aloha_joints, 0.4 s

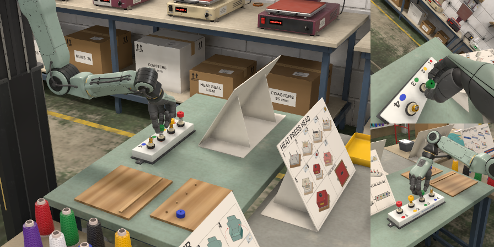R joints -10 7 97 38 -101 -82, 463 195 98, 2 0 -100, -19 98 0, 31, tips 19 31 149, 30 81 150, 8 82 150, -13 48 80. Torso joints 836. Base. Camera 1587 -1248 988, -52 74 -43, 82 57 -2
[-0.182, 0.125, 1.691, 0.660, -1.757, -1.438, 0.27, 0.019, 0.031, 0.149, 0.030, 0.081, 0.150, 0.008, 0.082, 0.150, -0.013, 0.048, 0.080, 0.836, 0.000, 0.000, 0.000]

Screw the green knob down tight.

[-0.220, 0.254, 1.520, 0.650, -1.963, -1.759, 0.27, 0.020, 0.031, 0.149, 0.030, 0.081, 0.150, 0.008, 0.082, 0.150, -0.013, 0.048, 0.080, 0.836, 0.000, 0.000, 0.000]
